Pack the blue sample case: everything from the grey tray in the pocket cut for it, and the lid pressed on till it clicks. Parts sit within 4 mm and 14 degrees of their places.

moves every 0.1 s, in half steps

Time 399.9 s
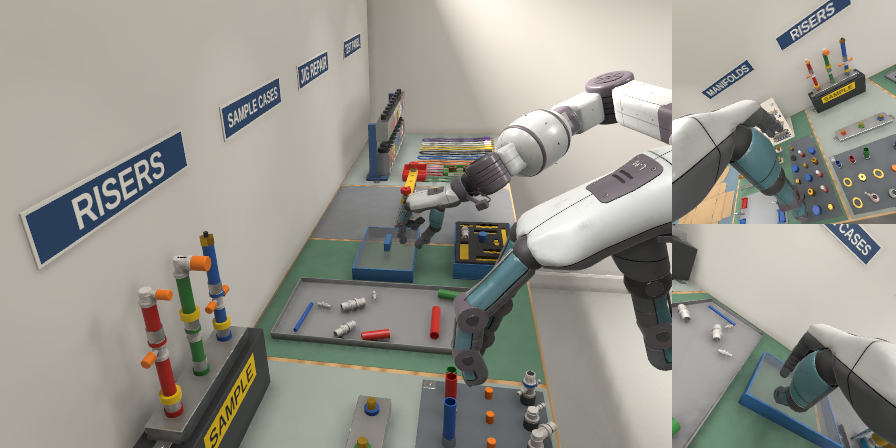C525 R540654557470595511407469521008t521538653i524578655m509554592e675581602 L541570334500600500600500492119t522514652i530370654m506370654e622593269

R409514425492490522500e384470487
R414526429492490522500
R424538437492490522500
R447552455494494516500
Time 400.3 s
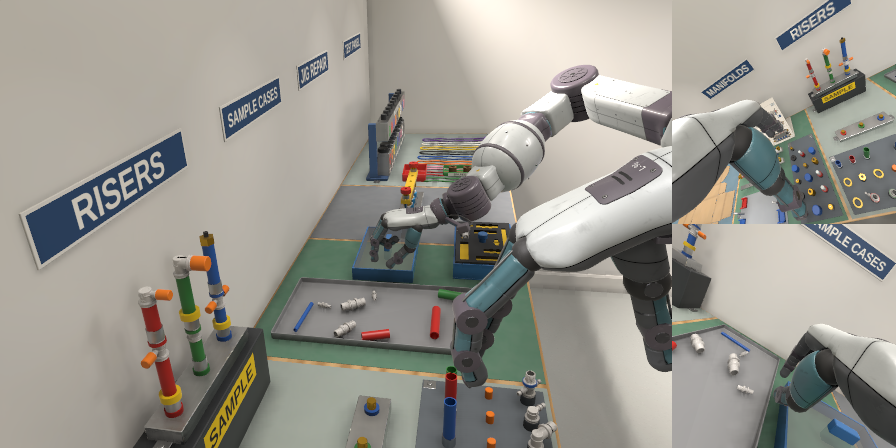C525 R519660540455589503412455516008t521538653i524578655m509554592e652578598 L541571334500600501600500492119t521514652i530370654m506370654e622593269

R468552473495496510500e454534487
R485534488e480528494
hold
R500498500
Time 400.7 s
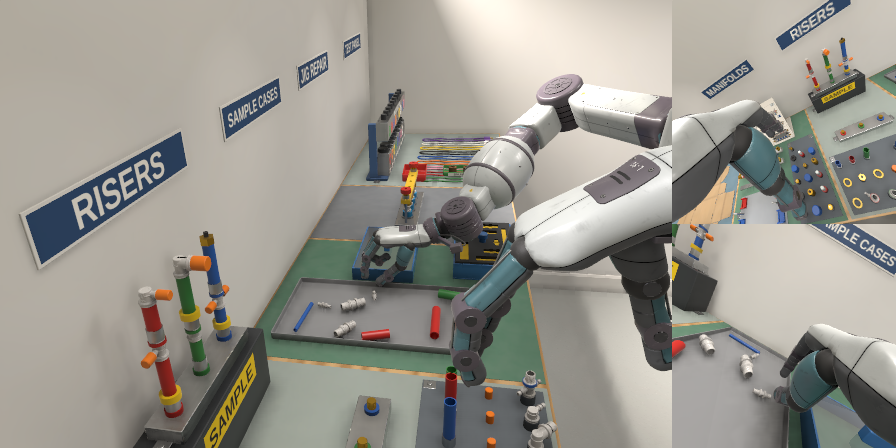C525 R514667536451587500414451515008t521538653i524578655m509554592e645583596 L540571334500600501600500492119t522514652i530370654m506370654e622593269

hold
Rt500501500i500498500
Rt500504500i500495500
Ri500495500
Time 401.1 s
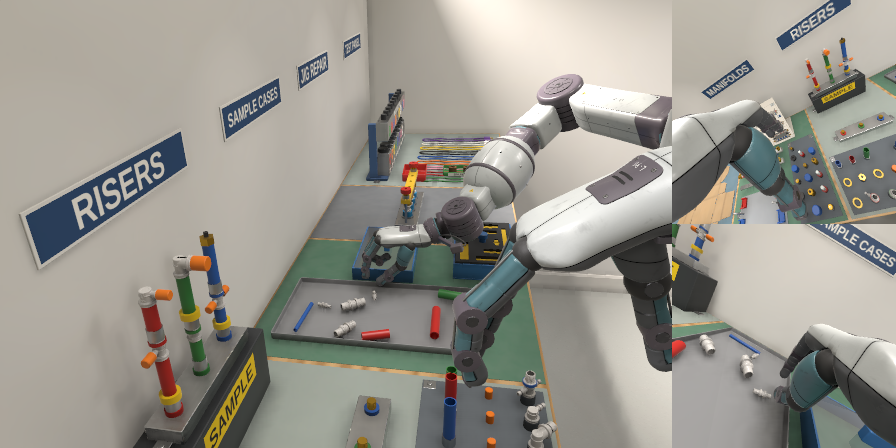C525 R514667536451587500414451515005t521539653i524576655m509554592e645583596 L541571334500600501600500492119t522514652i530370654m506370654e622593269

Rt500504500i501494500
Rt500504500
Rt500504500
Rt500501500i500497499
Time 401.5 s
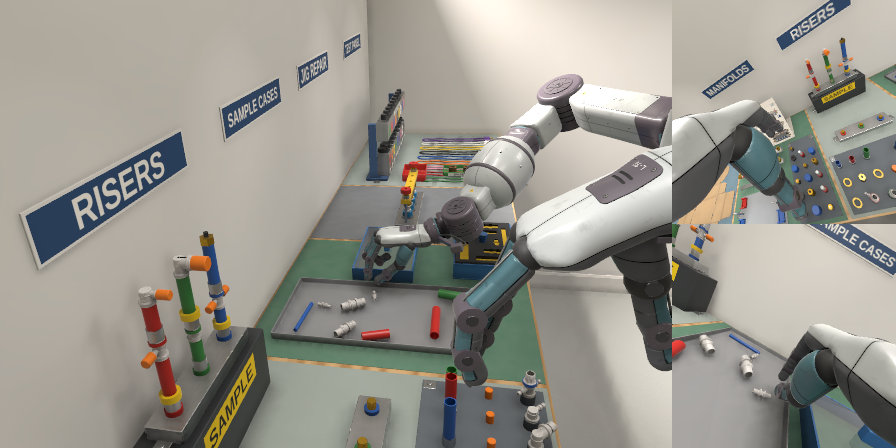C525 R514667536451587500414451515000t522544653i525570655m509554592e645583596 L541570334500600501600500492119t522514652i530370654m506370654e622593269

Rt500504499i500494498m500500499
R499500498t500501500i500501500m500500501
R487502492t500502500i500499500m499500500
R473506484500502500500t500505499i500496499m500500497
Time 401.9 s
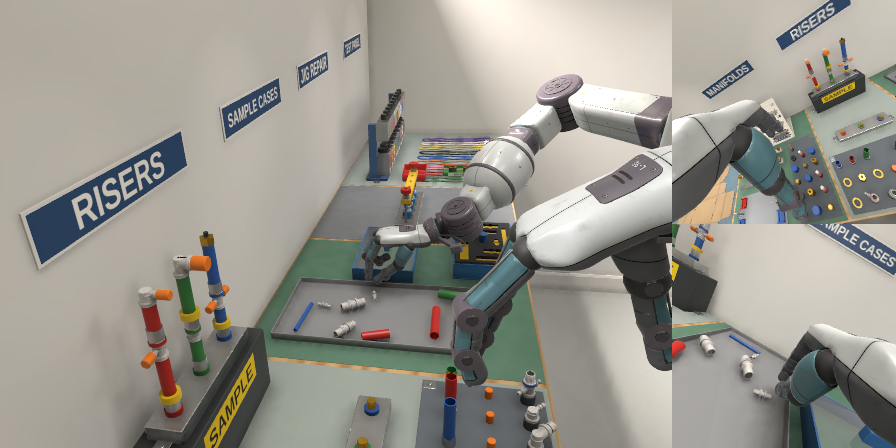C525 R514667536450587500414451515000t522546653i525568654m509554593e644583596 L541570334500600501600500492119t522514652i530370654m506370654e622593269

R467512478t500507498i501493498
R470514479500502500500t500498501i500503501m500500501
R480518487m500500503
R490520492501502502500e474504489
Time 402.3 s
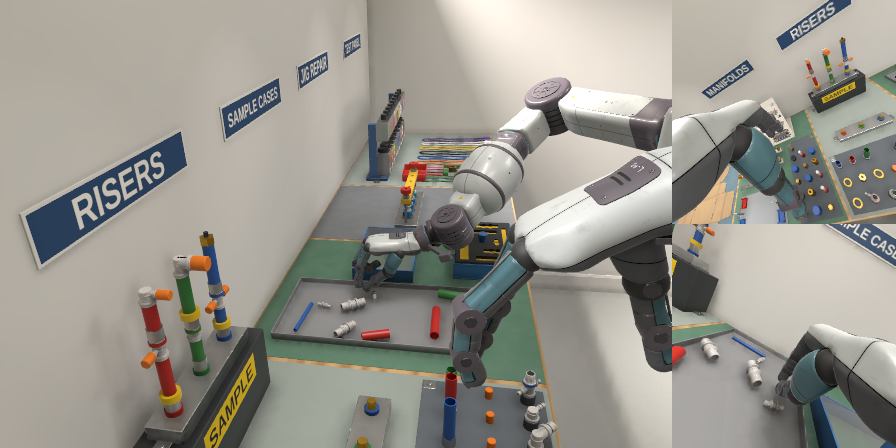C525 R507670532451587501414451516000t522547653i525568655m508554592e636584593 L540571334500600501600500492119t522514652i530370654m506370654e622593269

R496518498
R499514498
R503510501
R506504498
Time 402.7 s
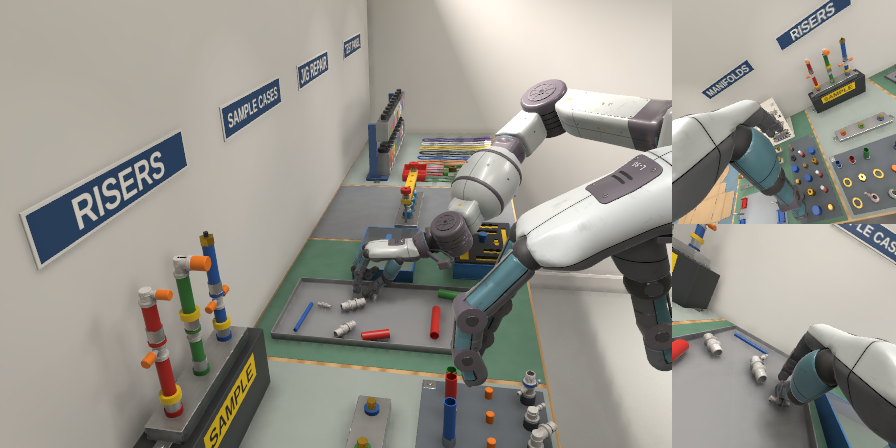C525 R507673531450587501415451517000t522546654i525569655m509554593e634585592 L541571334500600501600500492119t522514652i530370654m506370654e622593269

R507500500
R507500500
R507500500
R509502499
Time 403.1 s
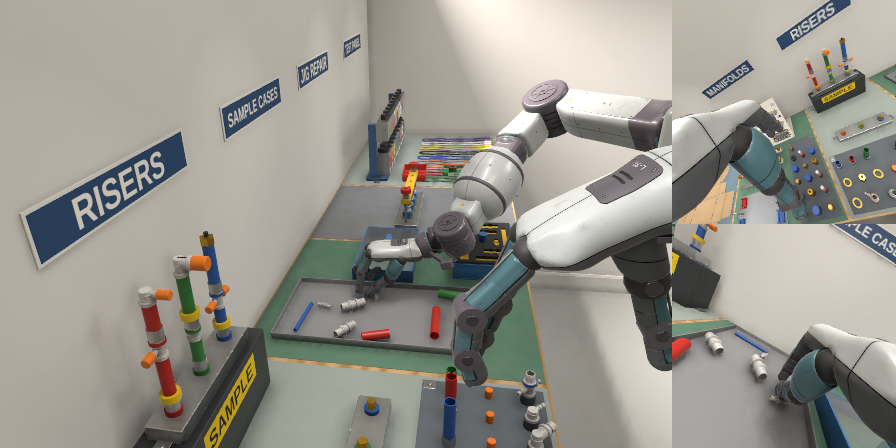C525 R509673531450587502415450517000t522546654i525569655m509554593e635585592 L541570334500600501600500492119t522514652i530370654m506370654e622593269

R509502499
R509500499
R507500500
R507500500
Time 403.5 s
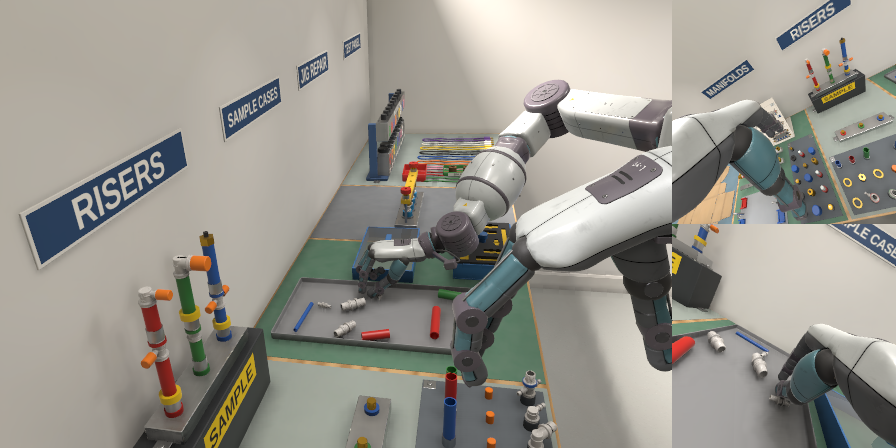C525 R510673531450587502415451517000t522546653i525569655m509554593e636585593 L541571334500600501600500492119t522514652i530370654m506370654e622593269

R507500500
R507500500t499500500
R507500500
R507500500
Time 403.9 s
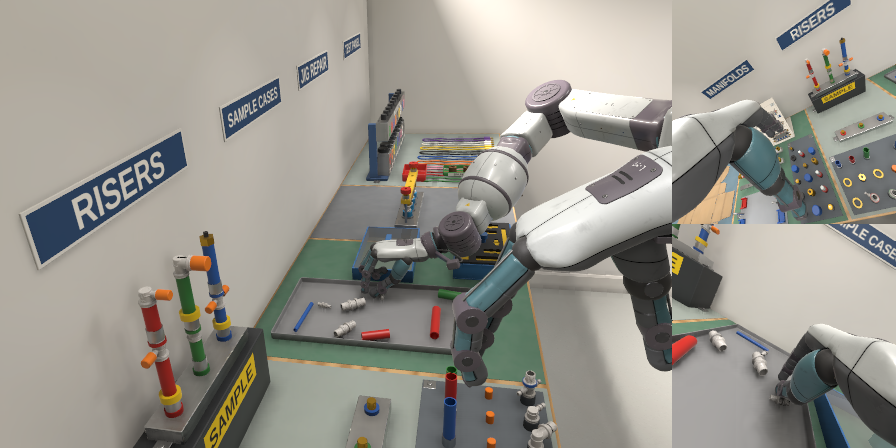C525 R512673531450587502415451517000t521547653i525569655m509554593e638586594 L541571334500600501600500492119t522514652i530370654m506370654e622593269

R507500500
R507498500
R503488501
R498478501
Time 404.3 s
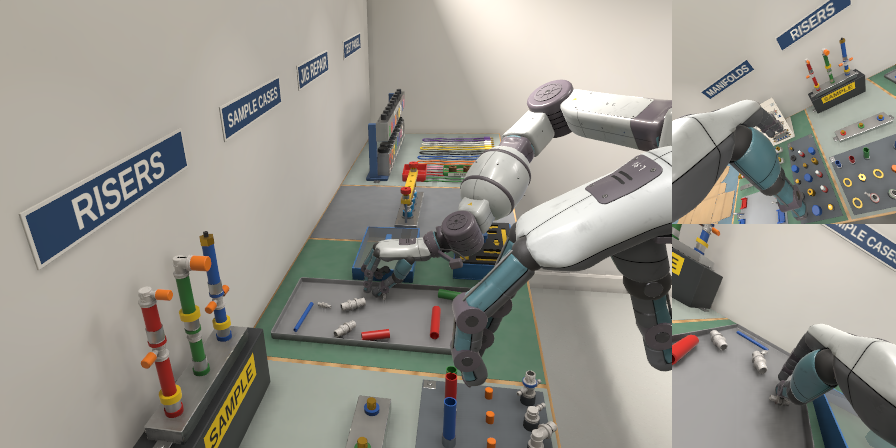C525 R513672531450587502415451517000t521546653i525569655m509554593e639585594 L541571334500600501600500492119t522514652i530370654m506370654e622593269

R504470507
R516472514e528484510
R529482526
R536492529
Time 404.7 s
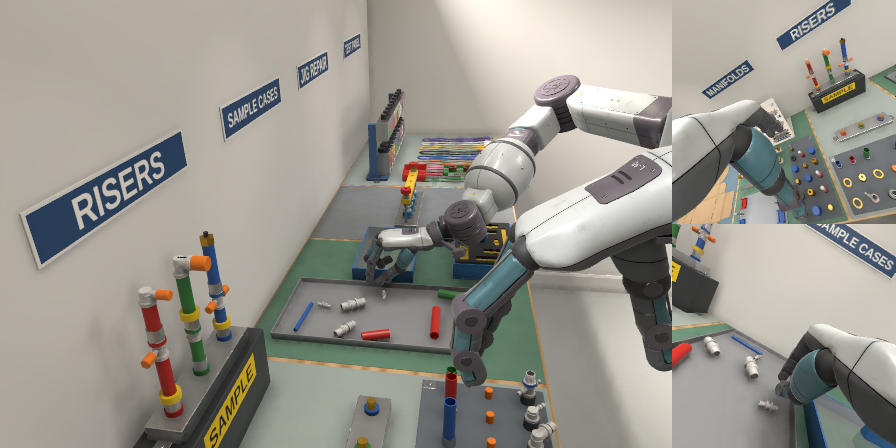C525 R516667534450587502415450517000t521546653i525569655m509554593e645583596 L541570334500600501600500492119t522514652i530370654m506370654e622593269

R527500523
hold
hold
hold
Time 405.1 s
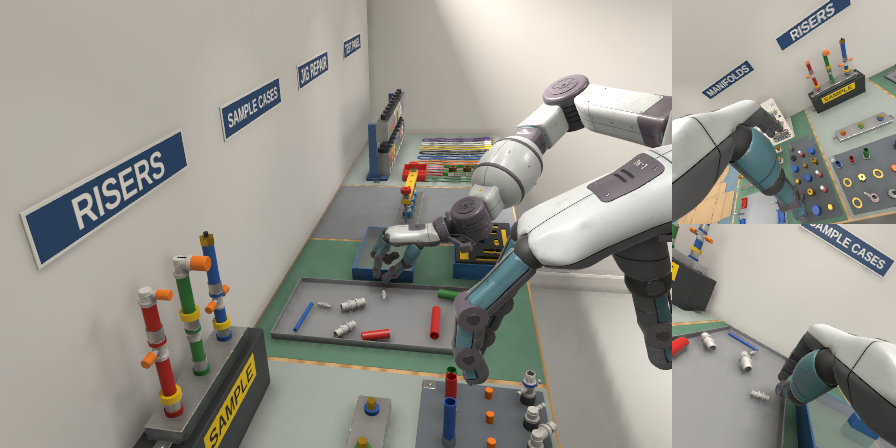C525 R519667537450587501415450517000t521546653i525569655m509554593e650583598 L541570334500600501600500492119t522514652i530370654m506370654e622593269

hold
hold
R506500501
R509502499500502500500
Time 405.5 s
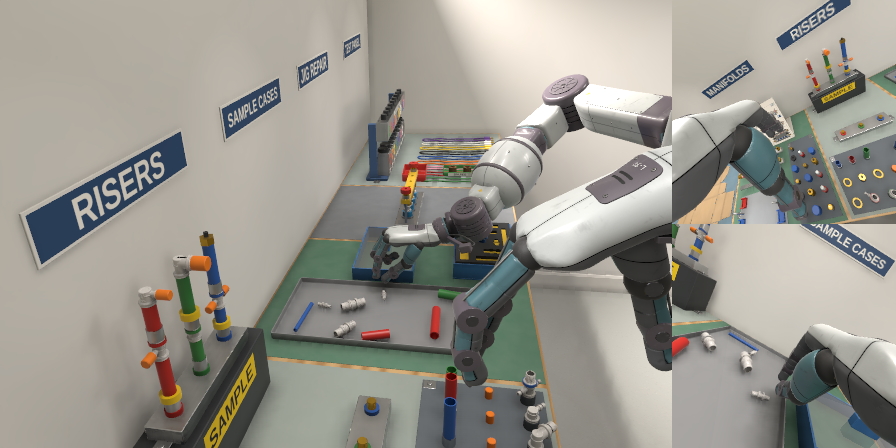C525 R520667537450587502415451517000t521546653i525569655m509554593e650583598 L541570334500600501600500492119t522514652i530370654m506370654e622593269

R507502500
hold
hold
hold
hold
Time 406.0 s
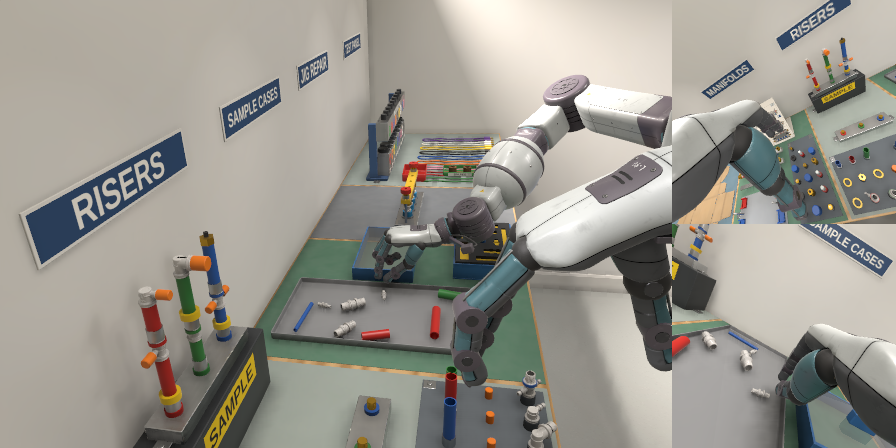C525 R521667537450587502415451518000t521546653i525569655m509554593e650584598 L541571334500600501600500492119t522514652i530370654m506370654e622593269

R485502491
R471506481
R465510475
R469514477e455496486
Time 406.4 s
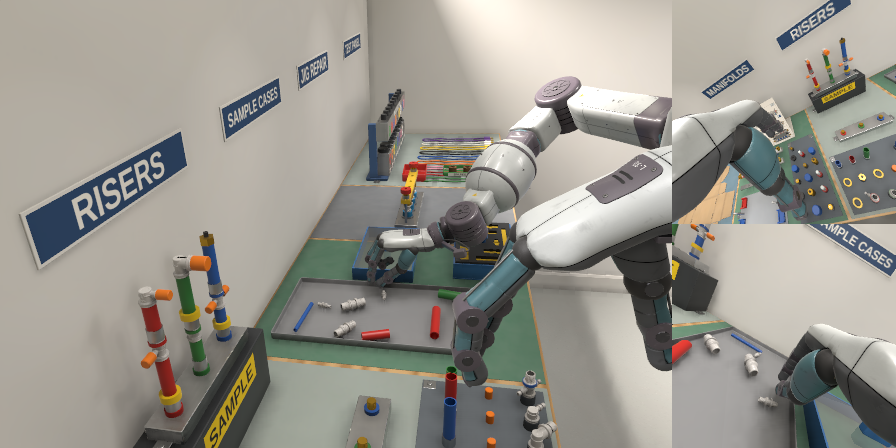C525 R515668533450587502415451518000t521546653i525569655m509554593e644584596 L541571334500600501600500492119t522514652i530370654m506370654e622593269

R479516485
R489518490
R496518498
R500516500
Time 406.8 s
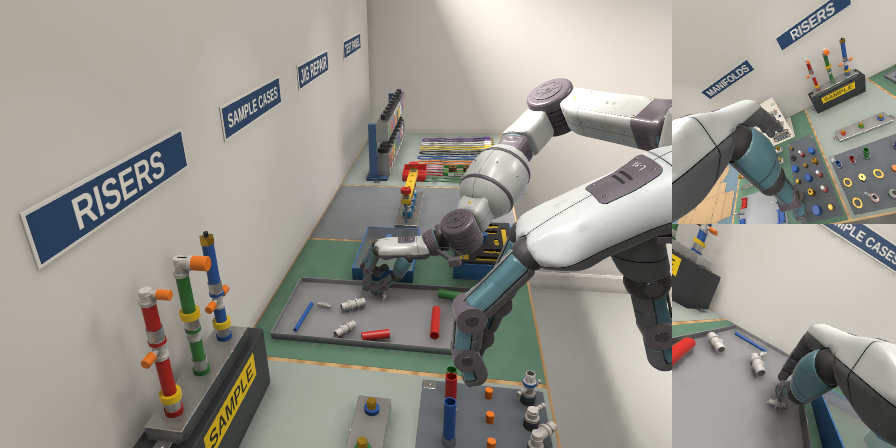C525 R513672532450587502415451518000t521546653i525569655m509554593e638585594 L541570334500600501600500492119t522514652i530370654m506370654e622593269

R503512501
R506504498
R506500498
R507500500
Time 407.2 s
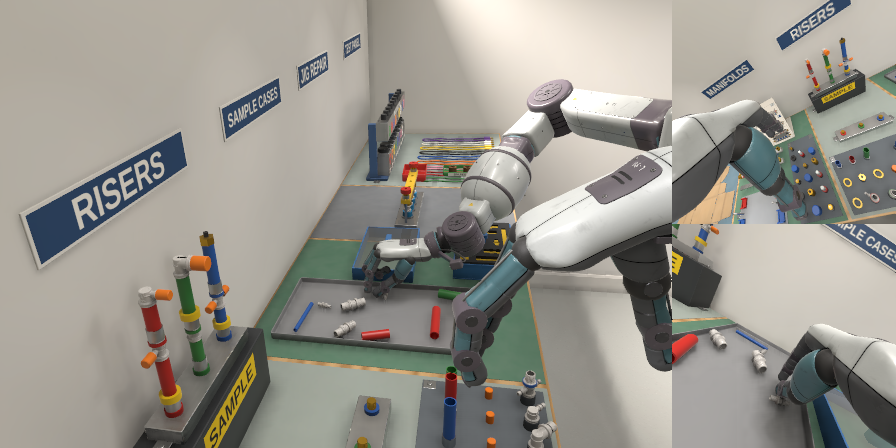C525 R514673531450587502415451518000t521547653i525569655m509554593e639585594 L541571334500600501600500492119t522514652i530370654m506370654e622593269

R507500500
R509500499
R507500500
R507500500
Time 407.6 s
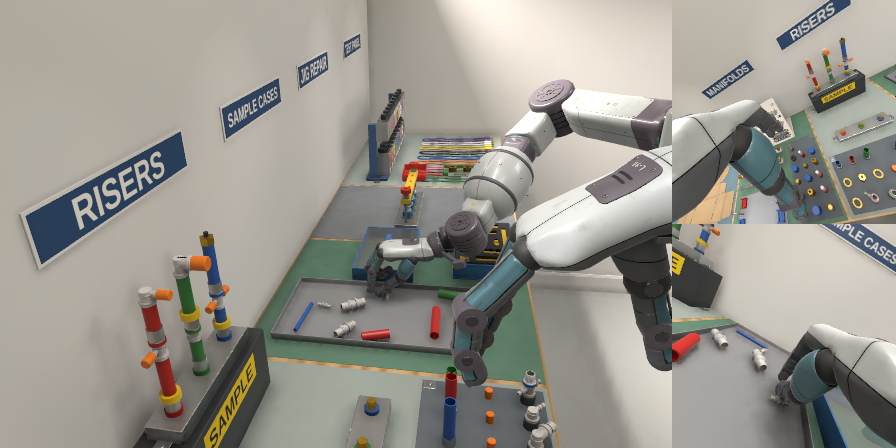C525 R515673531450587502415450518000t521547653i525569655m509554593e640586594 L541571334500600501600500492119t522514652i530370654m506370654e622593269

R507500500
R509500499
R509500499
R507500500
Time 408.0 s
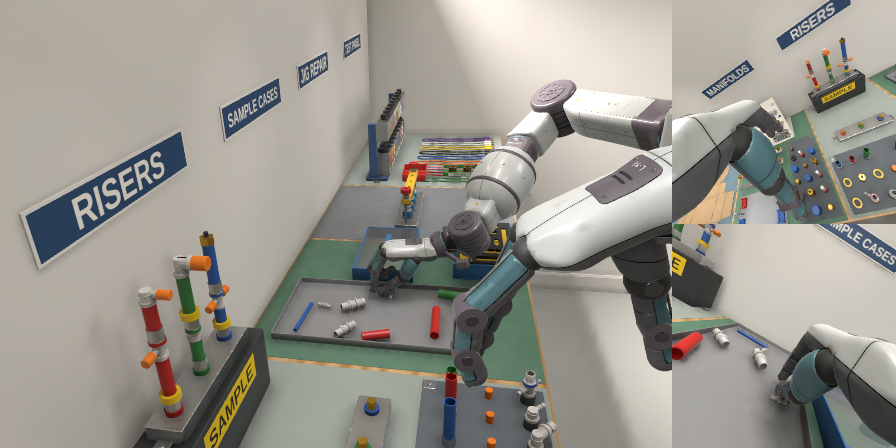C525 R517673531450587502415451518000t521547653i525569655m509554593e641586595 L541570334500600501600500492119t522514652i530370654m506370654e622593269

R507500500
R507500500
R507500500
R507498500
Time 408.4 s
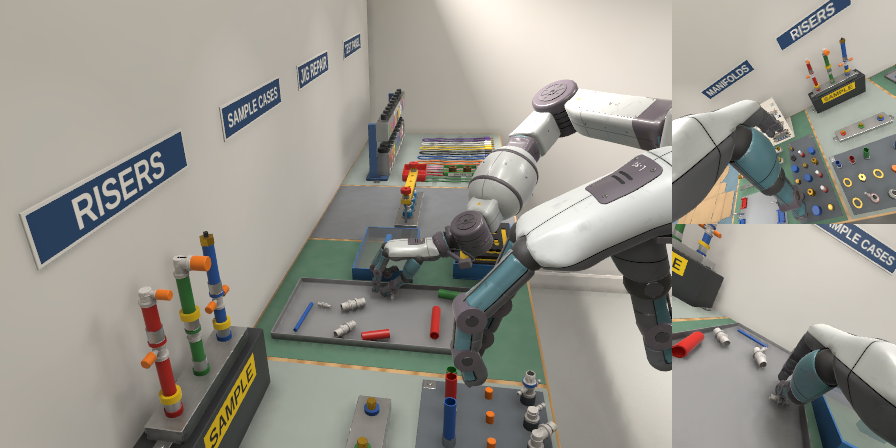C525 R519673531450587502415451518000t521547653i525569655m509554593e643586595 L541571334500600501600500492119t522514652i530370654m506370654e622593269

R503490501
R500478500e503488501
R506470506
R516470514
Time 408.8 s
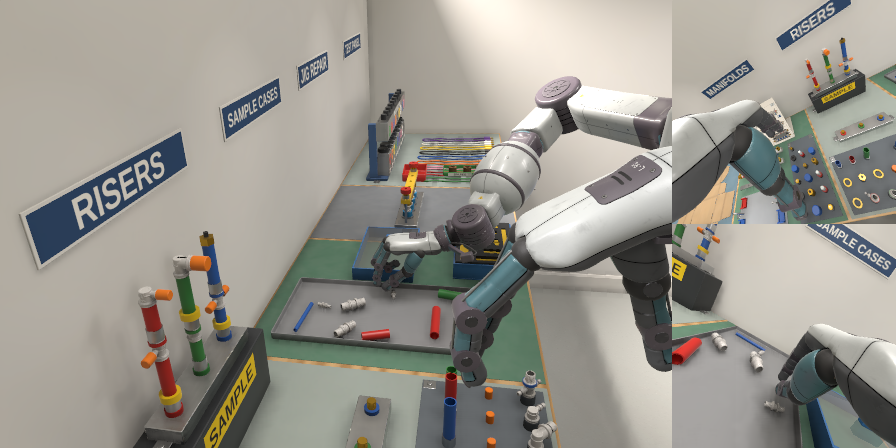C525 R520668532450587502415451518000t521547653i525569655m509554593e645584596 L540571334500600501600500492119t522514652i530370654m506370654e622593269

R529482526
R536492529
R527500520
hold
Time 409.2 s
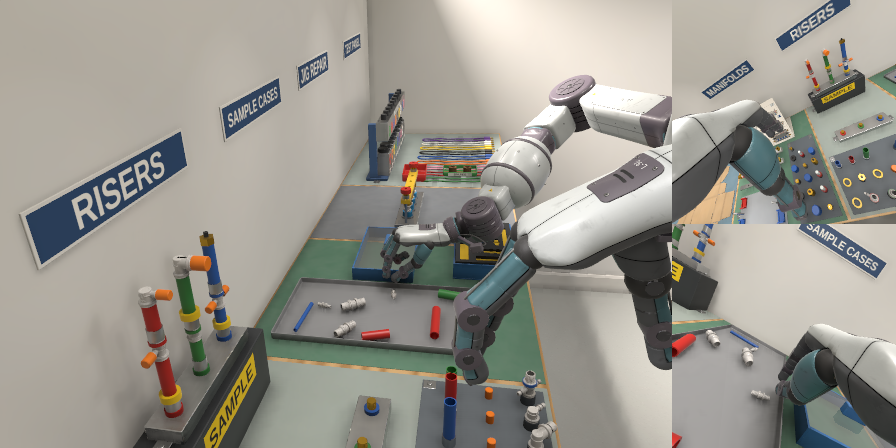C525 R526667537450587502415450518000t521547653i525569655m509554593e654584599 L541570334500600501600500492119t522514652i530370654m506370654e622593269

hold
hold
hold
hold
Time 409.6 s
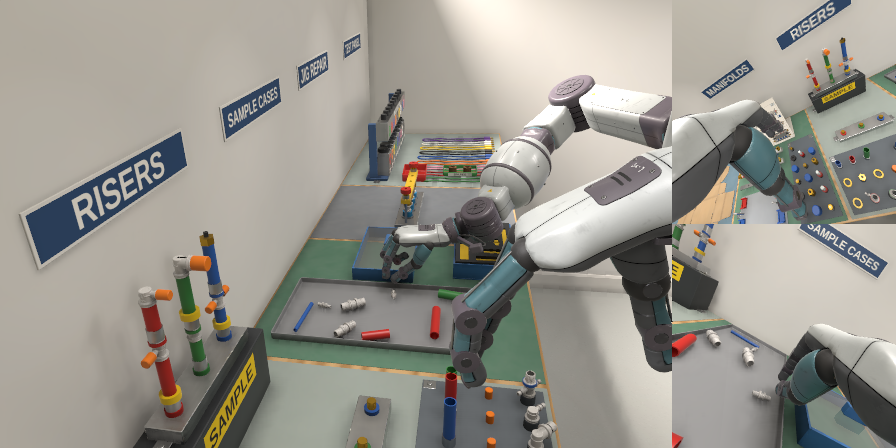C525 R525667536450587502415451517000t521547653i525569655m509554593e654584599 L540571334500600501600500492119t522514652i530370654m506370654e622593269

R501474502t500497500i499503500
R498452501499504498500t501493500i499507500
R492444495499524491500t500491500i498510500
R485452491498542482500t500489500i498511500
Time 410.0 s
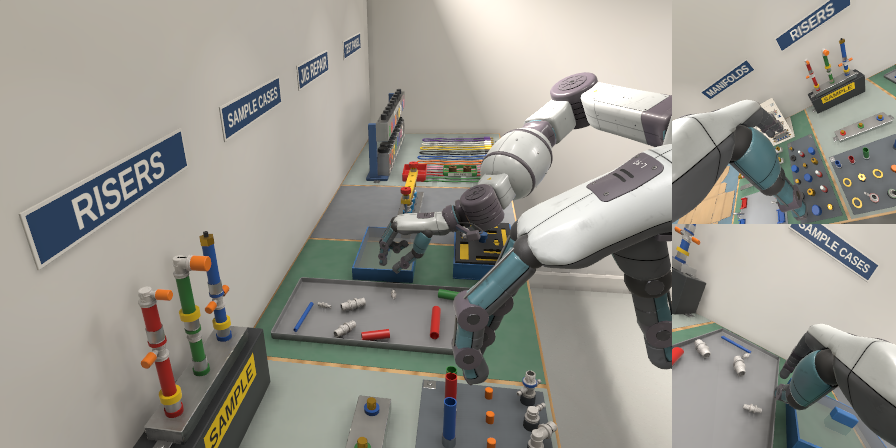C525 R525658537454589506416454528006t521539653i523578655m509554593e655582599 L541570334500600501600500492119t522514652i530370654m506370654e622593269

R473466480496552476500i499507500
R465482475495554474500e366464451
R460496471494554476500
R458502472492556477500
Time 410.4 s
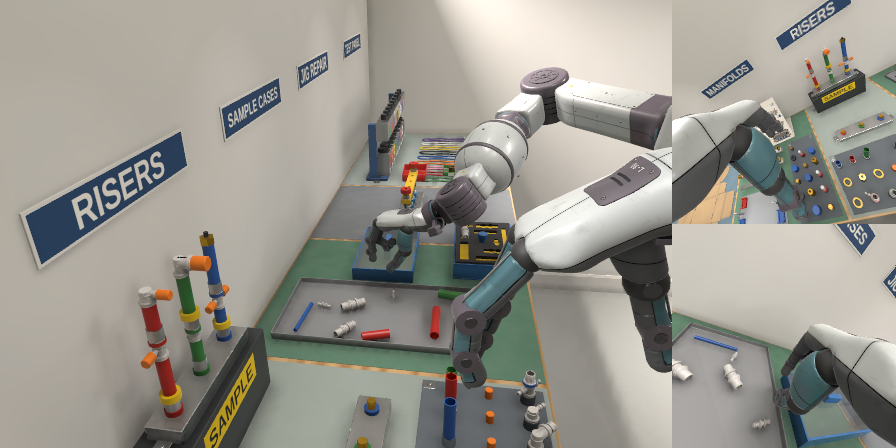C525 R519655532474596514426471561015t521533653i523583655m509554593e631576591 L540571334501600501600500492119t522514652i530370654m506370654e621594269

R461510473489556479500
R463518476488556482500e394498433
R465526480486554483500e407504434
R466530481485552484500e419512438
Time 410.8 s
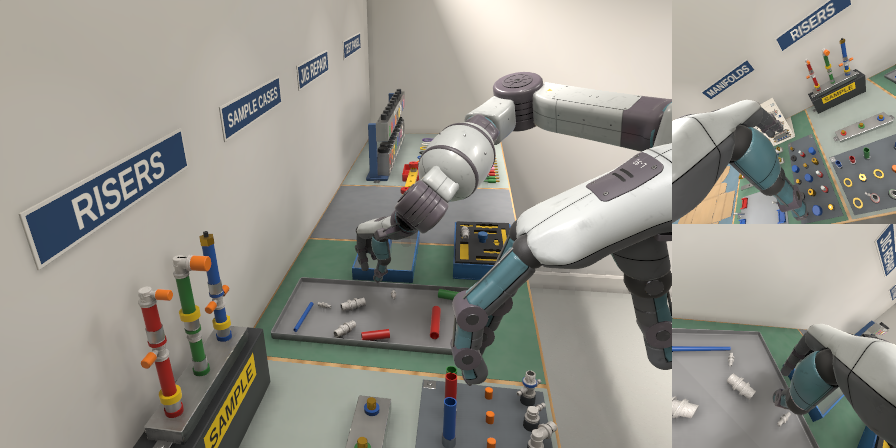C525 R512659527492599510453488587015t521533653i523583655m509554593e609576577 L541570334500600501600500492119t522514652i530370654m506370654e622593269

R472540482487542487500e440522451
R476536485491530494500e456522462
R487522492496516498500
hold
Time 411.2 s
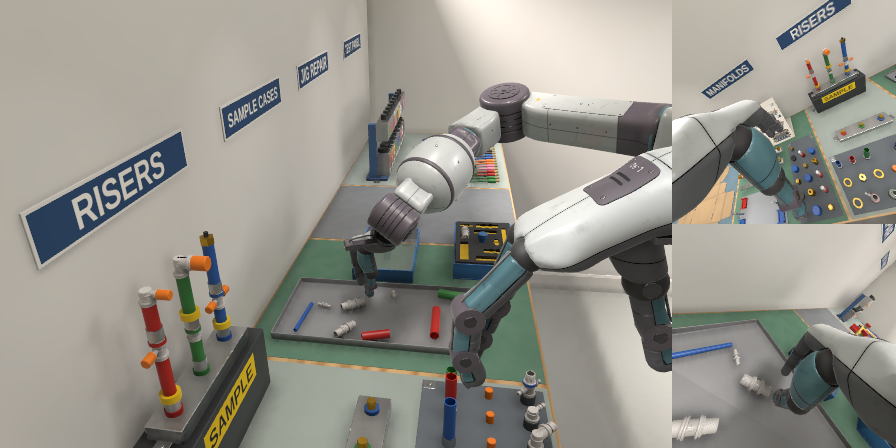C525 R508666524499600504470495595015t521533653i523583655m509554593e599580569 L540571334500600501600500492119t522514652i530370654m506370654e622593269

hold
R500498500
hold
hold
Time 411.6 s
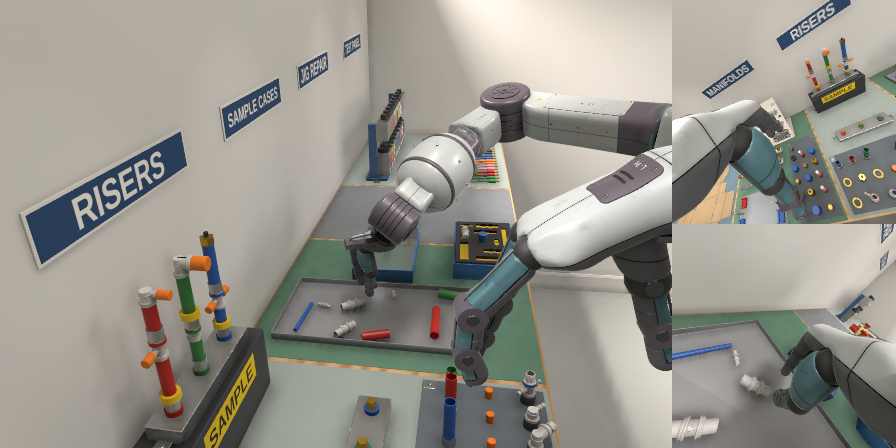C525 R508665524498600505470495595015t521533653i523583655m509554593e599580569 L541570334500600501600500492119t522514652i530370654m506370654e622593269

R497502499
R496502500
R498500501
hold
hold
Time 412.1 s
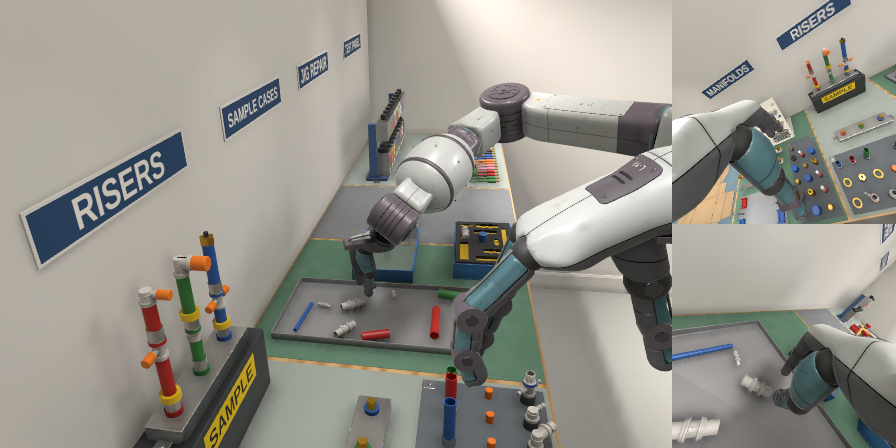C525 R508666524498600505470495595015t521533653i523583655m509554593e599580569 L541570334500600501600500492119t522514652i530370654m506370654e622593269

hold
R500476500t500505500i500496500
R501454502499496498500t501507500i501494500
R504446507492478495500i501494500
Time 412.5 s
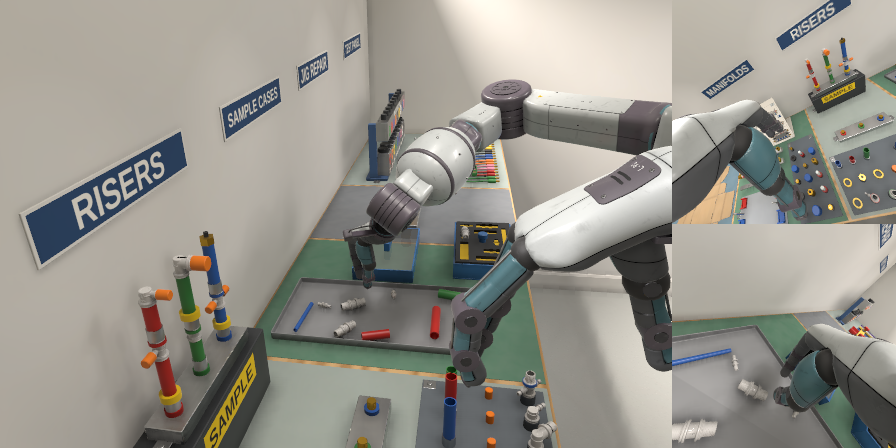C525 R508661524498600504468495595009t521537653i523579655m509554593e600578570 L540571334500600501600500492119t522514652i530370654m506370654e622593269

R513460513486460490500t500505500i501494500e553474545
R523474521482450488500t500505500i501495500e569482555
R529488526481446486500i500494500e579494559
R533502529482446483500i500498500e574500552
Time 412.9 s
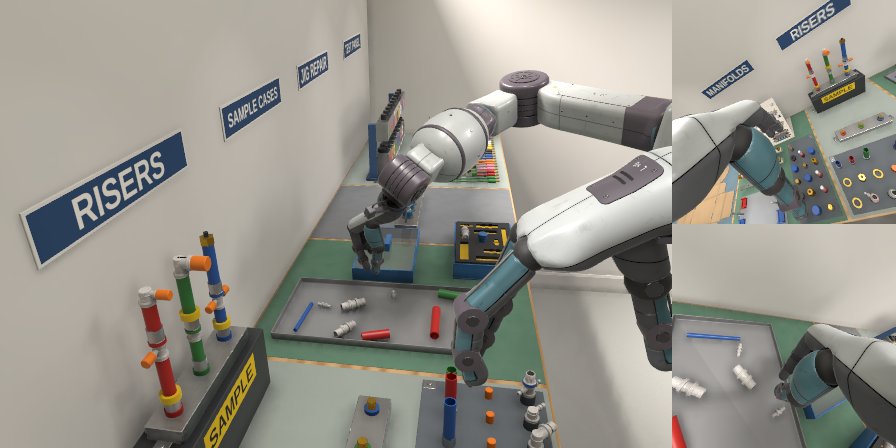C525 R513655528509599494436511576000t522543653i524571655m509554593e613575580 L541570334500600501600500492119t522514652i530370654m506370654e622593269

R532510527485446481500t500504499i501495499m500500499e566502543
R528520525488446482500t499501500i500499500m499500500e551508531
R526526521490446480500t500501500i500498500m499500500e539510523
R524532518491446479500t500505499i500495499m500500498e523510514
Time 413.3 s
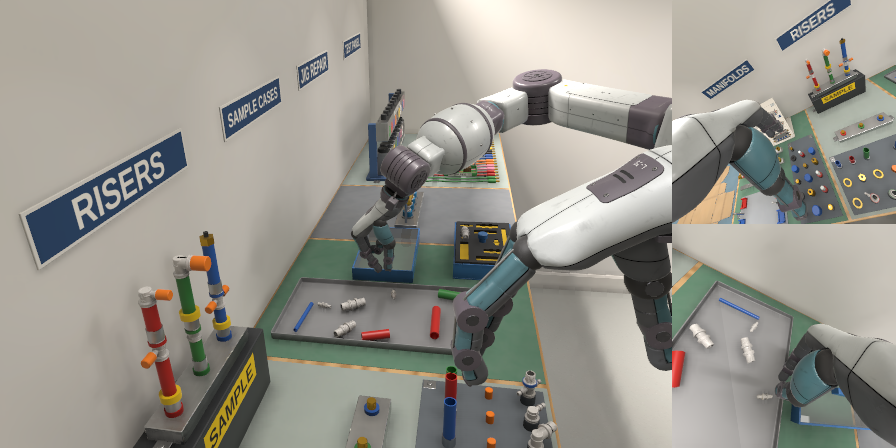C525 R520659533526596493414526544000t521545653i524569655m508554592e623576587 L541570334500600501600500492119t521514652i530370654m506370654e622593269

R521538517491448479500t500501500i500501500m501500500e512512507
R517538515495460484500i500502500
R516538514497472488500
R513526508498486494500m500500501
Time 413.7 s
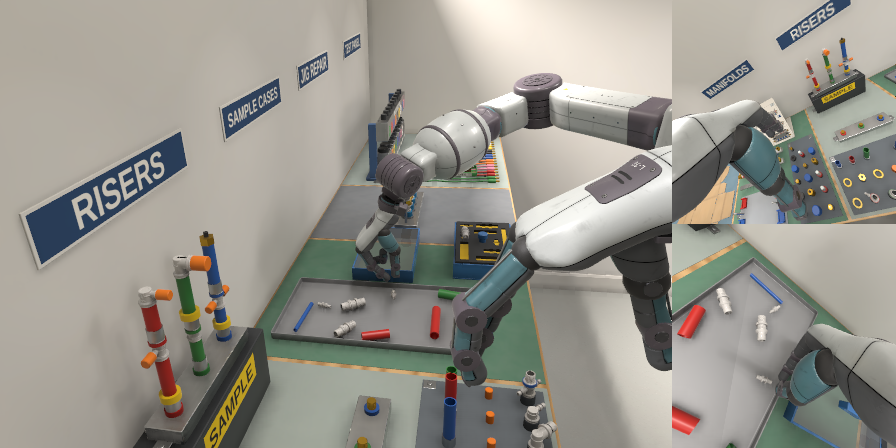C525 R524667536538593499409537519000t521546653i525570655m509554592e625578588 L541571334500600501600500492119t522514652i530370654m506370654e622593269

R504508502499496498500
hold
R500500500
hold
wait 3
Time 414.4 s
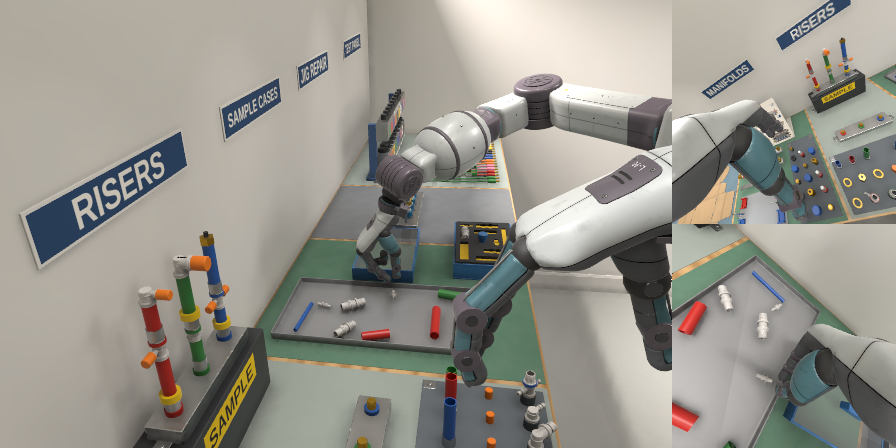C525 R524667536538593499409537518000t521546653i525570655m509554593e625579588 L541571334500600501600500492119t522514652i530370654m506370654e622593269

hold
R514504489
R528508477500502500500
R533510474500504500500
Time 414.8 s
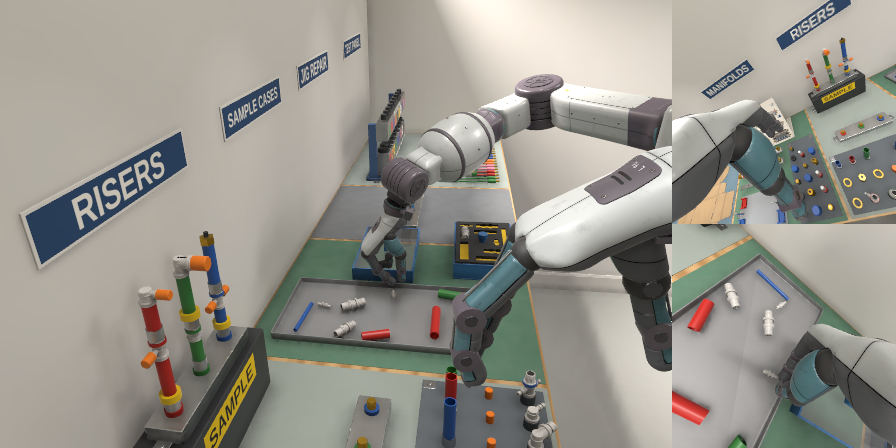C525 R528668533538593498409537519000t521546653i525570655m509554593e626579588 L541571334500600501600500492119t522514652i530370654m506370654e622593269

R530510476500504500500
R521518481
R511522488500502500500
R504522495e497500499
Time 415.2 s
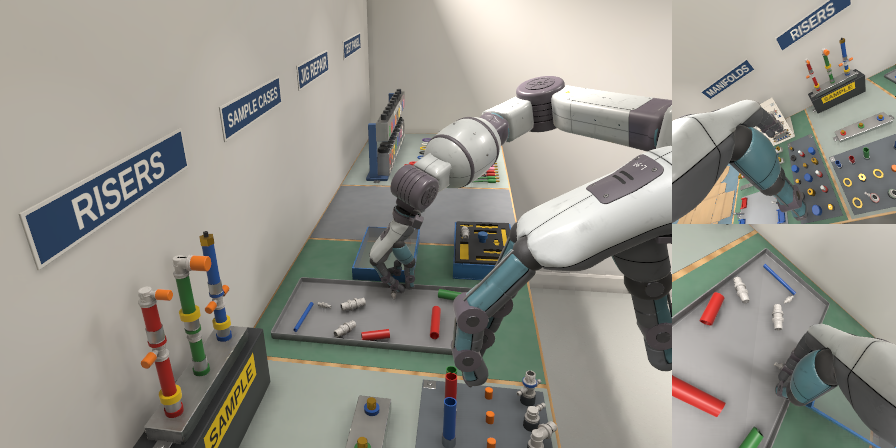C525 R532672530537593498410537521000t521546653i525570655m509554593e627581589 L541570334500600501600500492119t522514652i530370654m506370654e622593269

R501516497
R497510499
R496502500
R494500502
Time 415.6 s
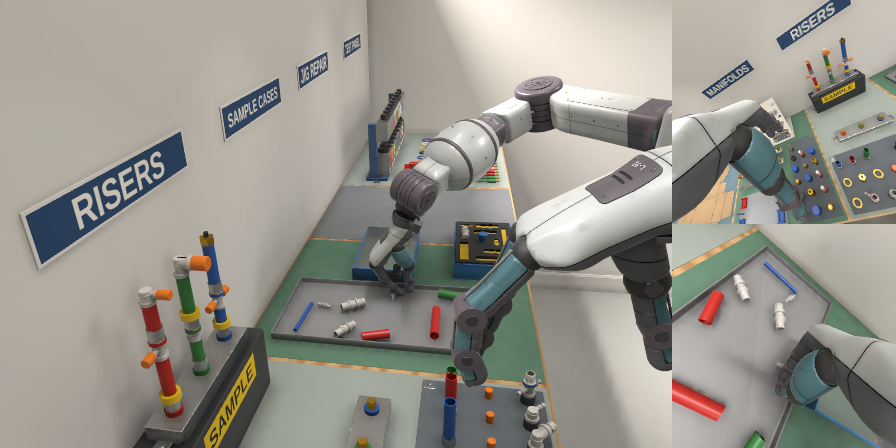C525 R531673530537593498410537521000t521546653i525570655m509554593e626581589 L541570334500600501600500492119t522514652i530370654m506370654e622594269

R493500500
R491502501
R491502501
R493500500
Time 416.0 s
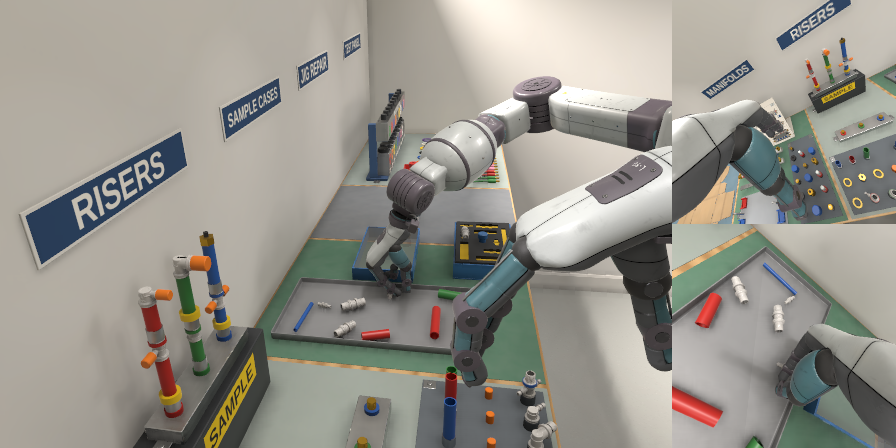C525 R530674530537593498410537521000t521546653i525569655m509554593e625581588 L541571334500600501600500492119t522514652i530370654m506370654e622594269

R493500500
R493500500
R491500501
R491500501
